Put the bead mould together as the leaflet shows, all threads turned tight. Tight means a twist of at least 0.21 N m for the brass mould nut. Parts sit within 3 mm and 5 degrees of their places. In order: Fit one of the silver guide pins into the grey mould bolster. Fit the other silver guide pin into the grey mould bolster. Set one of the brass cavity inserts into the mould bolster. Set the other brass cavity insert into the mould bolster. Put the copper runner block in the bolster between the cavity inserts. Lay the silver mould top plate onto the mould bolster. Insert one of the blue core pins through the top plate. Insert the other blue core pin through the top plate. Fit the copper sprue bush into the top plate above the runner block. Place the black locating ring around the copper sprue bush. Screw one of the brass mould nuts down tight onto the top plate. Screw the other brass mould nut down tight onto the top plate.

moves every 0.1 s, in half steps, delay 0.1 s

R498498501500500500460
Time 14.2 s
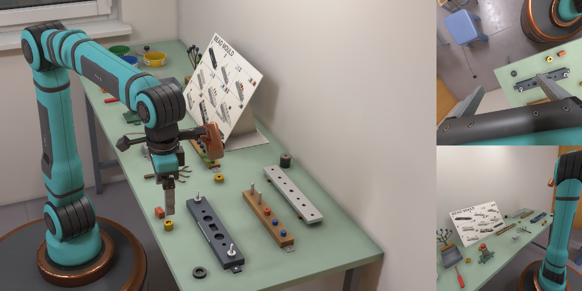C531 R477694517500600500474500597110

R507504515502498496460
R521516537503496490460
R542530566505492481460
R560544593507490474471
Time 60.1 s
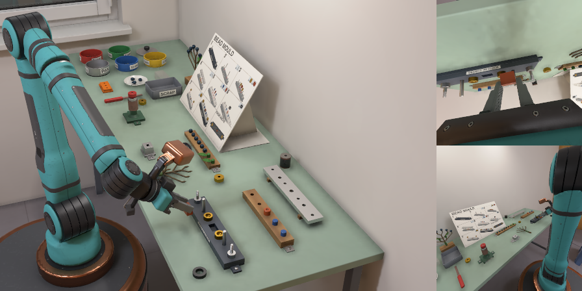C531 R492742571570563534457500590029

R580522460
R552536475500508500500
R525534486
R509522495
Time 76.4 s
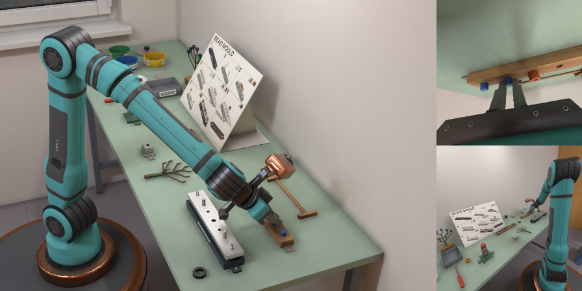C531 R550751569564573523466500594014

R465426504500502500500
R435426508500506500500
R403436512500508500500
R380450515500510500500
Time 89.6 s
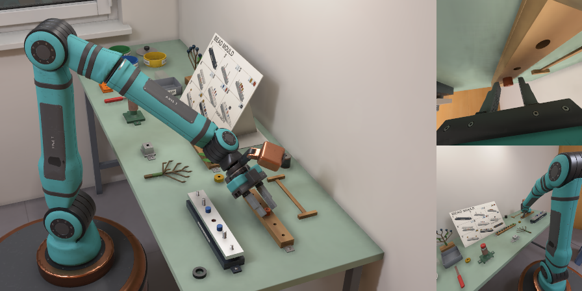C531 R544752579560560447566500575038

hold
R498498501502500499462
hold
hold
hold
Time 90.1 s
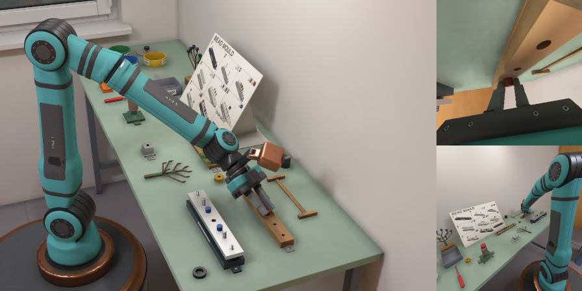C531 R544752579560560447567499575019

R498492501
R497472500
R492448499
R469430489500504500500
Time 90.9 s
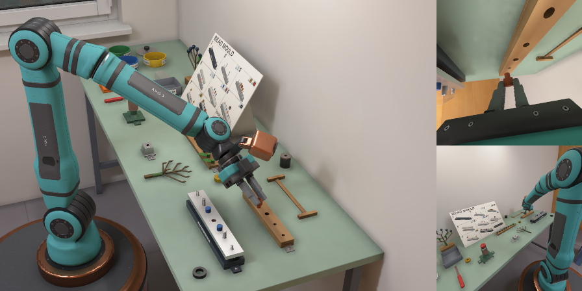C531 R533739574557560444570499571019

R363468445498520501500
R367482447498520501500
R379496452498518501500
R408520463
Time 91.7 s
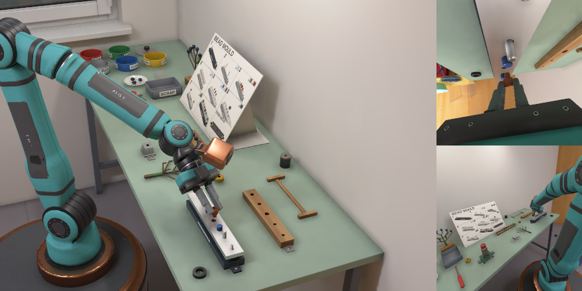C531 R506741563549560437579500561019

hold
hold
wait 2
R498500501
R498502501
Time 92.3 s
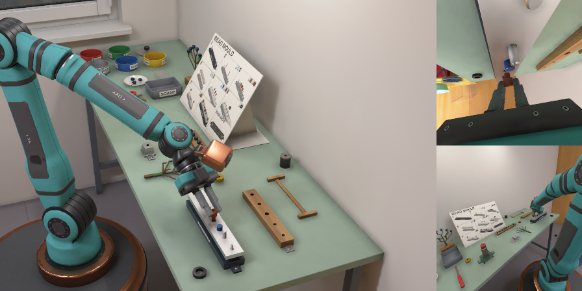C531 R506741563549560437580500561019

R498508501
R499510498
R499514498
R497514500
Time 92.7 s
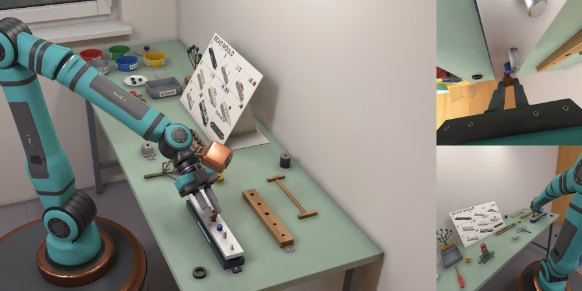C531 R506743563549560437580500561019

R498514501
R498514501
R498512501
hold
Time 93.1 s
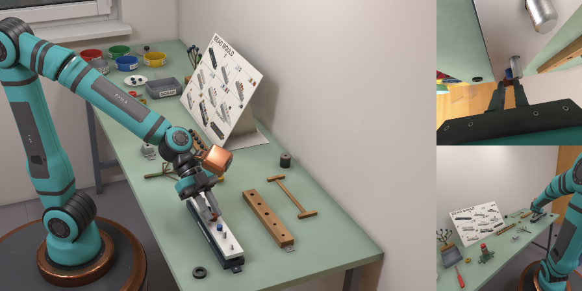C531 R506745563549560437580500560019

hold
hold
R497502500500500500512
hold
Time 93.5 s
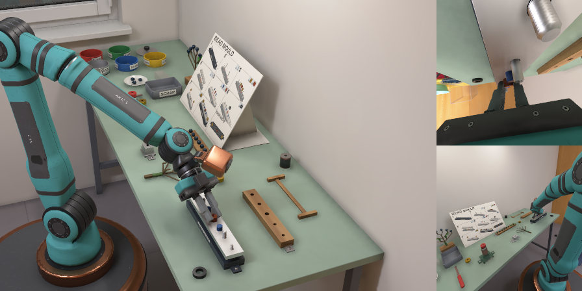C531 R506746563549560436580500561022

hold
R498498501
R498496501
R498480501
R498458497
R493444475500502500500
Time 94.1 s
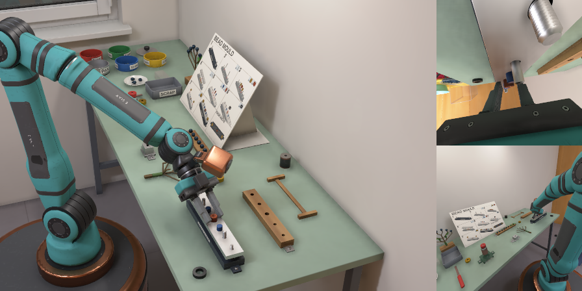C531 R506745563549560436580500561031

R485442445500504500500
R479460412500506500500
R474480389500508500524
R471500373500510500500
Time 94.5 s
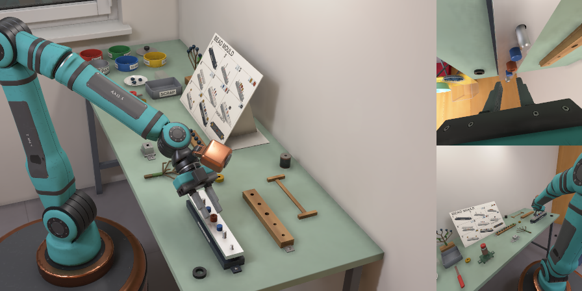C531 R504738555547560436581500559031

R469510367500510500500
R469518369500510500500
R471522378500508500500
R476528397500508500500
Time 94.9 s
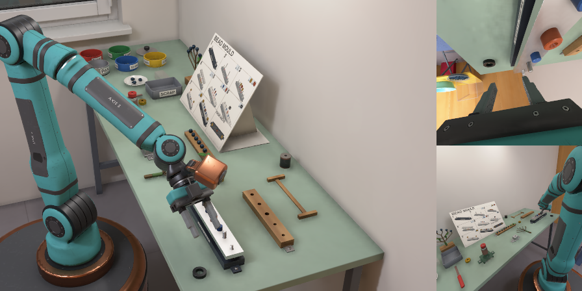C531 R500739535544561434583499555055

R480534422
R486528450
hold
hold
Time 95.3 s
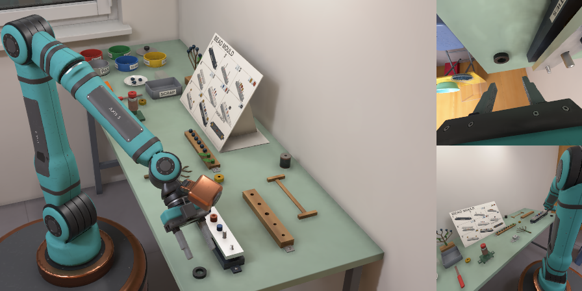C531 R497744523542561433585499553055

hold
hold
R498514501
R498530501498500501500
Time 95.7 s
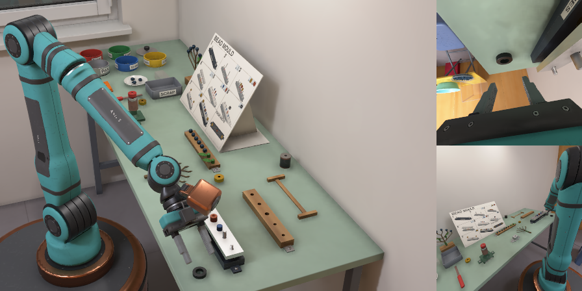C531 R497745522542561433585499553055

R498548501
R498556501
R498554501
R498548501
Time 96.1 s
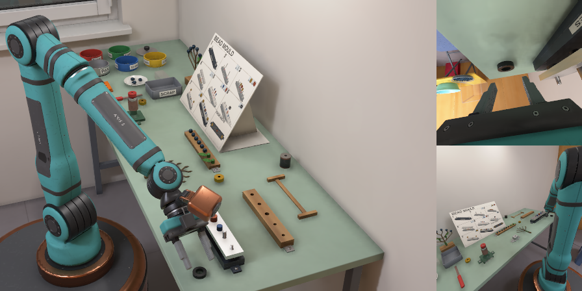C531 R497752522542561432585500553055

R498532501
hold
hold
hold
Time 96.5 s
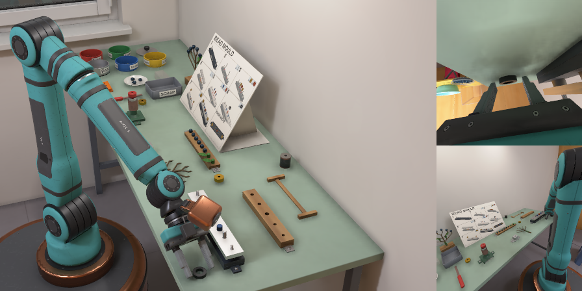C531 R497757522542561432585500553055

hold
hold
R498498501499502498460
R498496501499502498460
R498496501500500500460
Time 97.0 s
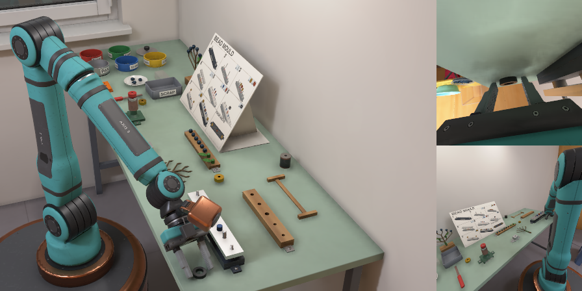C531 R497757522542560432585500552035

R497496500500500500490
R498484504500500500490
R500462513500498500490
R504438535
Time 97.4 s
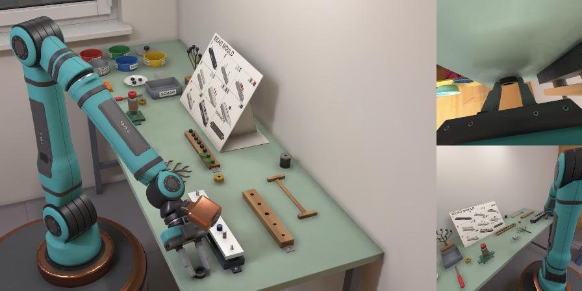C531 R497756523542560432585500552035

R512420564500496500500
R517414593500494500500
R524414616500492500500
R525420630502490499500
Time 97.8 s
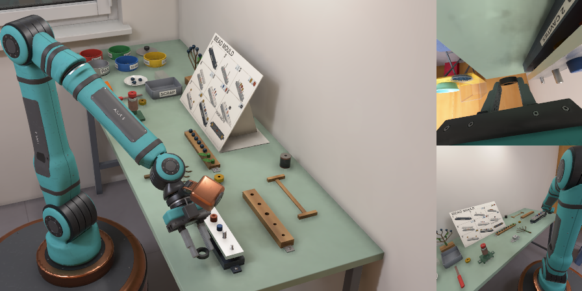C531 R500744534543560433584501554035

R528426636502490499500
R526442634502490499500
R525464626500490500500
R519498602500492500500
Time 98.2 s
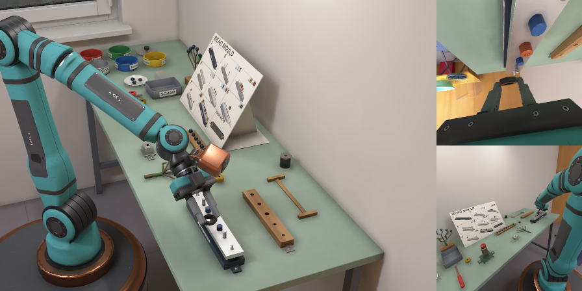C531 R504735554546560435581500558035

R513530569
R508542539
R504536518502498499500
hold
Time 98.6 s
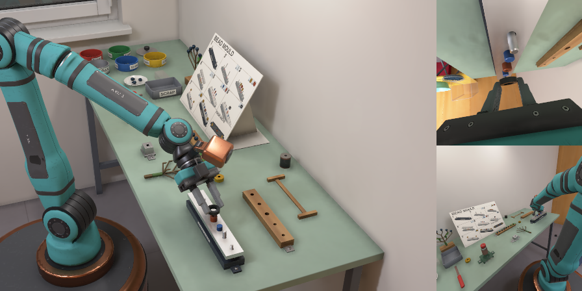C531 R506739563548560436580501560035

hold
hold
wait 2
R497500500
R497504500
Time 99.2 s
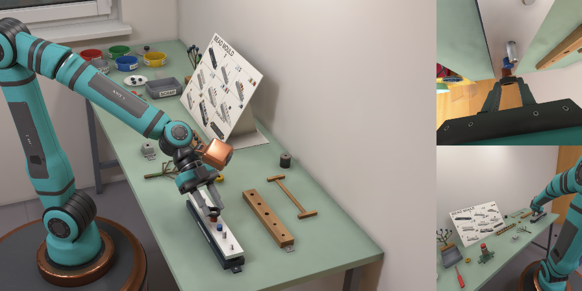C531 R506740563548560437580500560035

R497508500
R497512500
R498512501
R498514501
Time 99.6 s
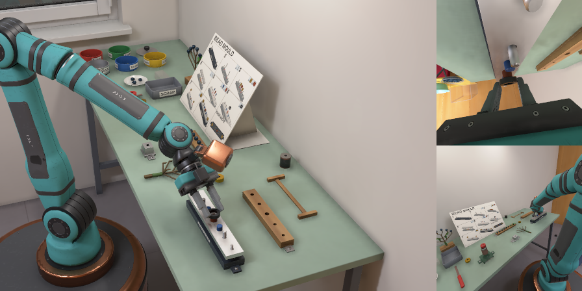C531 R506742563548560437580500560035

R498514501
R497514500
R497514500
R497514500
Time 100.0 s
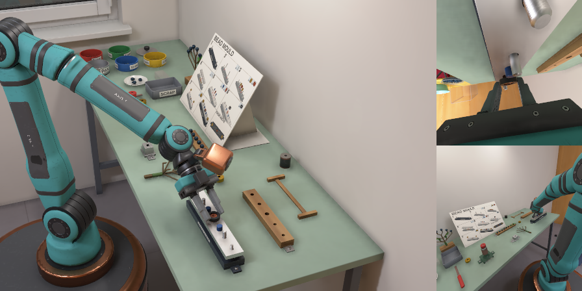C531 R506745563548560437580500560035

R498512501
hold
hold
hold
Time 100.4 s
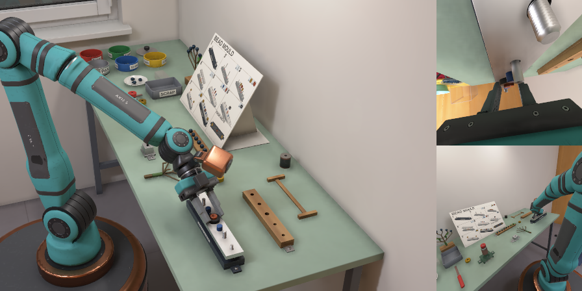C531 R506746563548560436580500560035

hold
R498498501
hold
hold
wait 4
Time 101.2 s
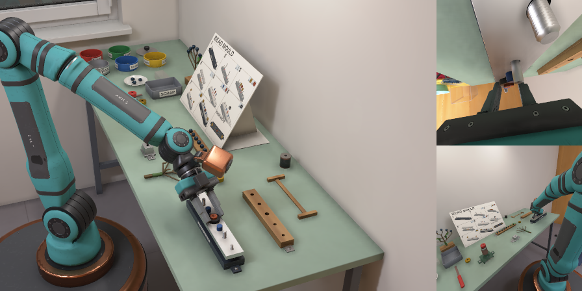C531 R506746563548560436580500560035

hold
R498498501500500500510
R498498501500500500506
hold
hold
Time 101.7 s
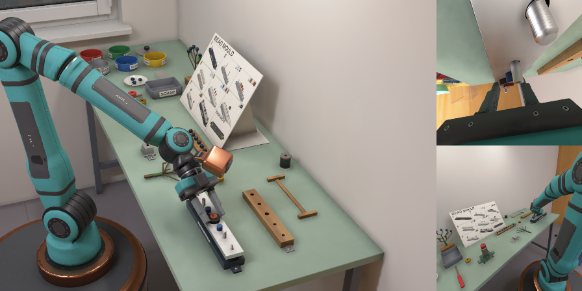C531 R506746563548560436580500560041

R497492500
R497472505
R494452518501496502500
R486446557505486503500
R478452596509476508500
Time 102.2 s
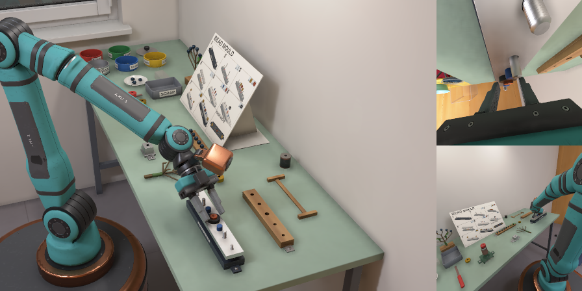C531 R505742564548561437579500561041

R469470633513466510500
R464486655514462515509
R461498668515458516500
R457502673515456516500
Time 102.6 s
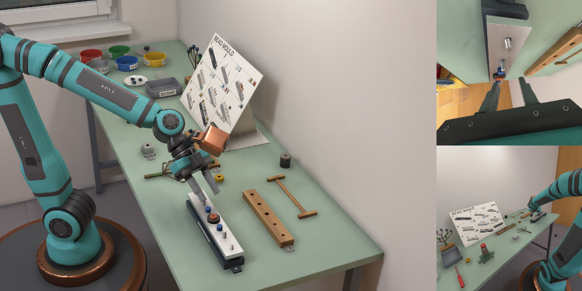C531 R501738583554567448569501573050

R456504674516456518500
R453506674515456519500
R453506674513456520500
R451508675512454521500
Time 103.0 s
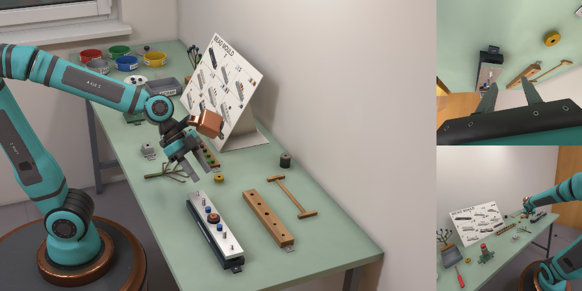C531 R495738609557575466551501586050

R450506673512454521500
R447506673510454523500
R446506672510456523500
R443506671507456522500
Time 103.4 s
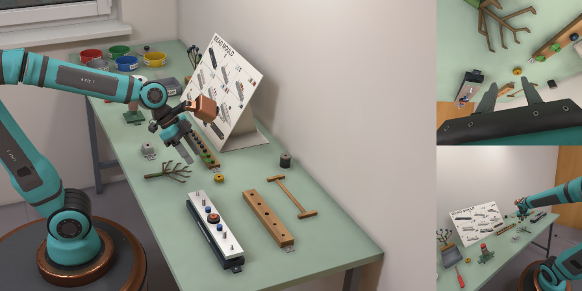C531 R488739635554582482530501596050

R442506670506456523500
R439506669506456523500
R438504668504456525500
R435504667503456523500
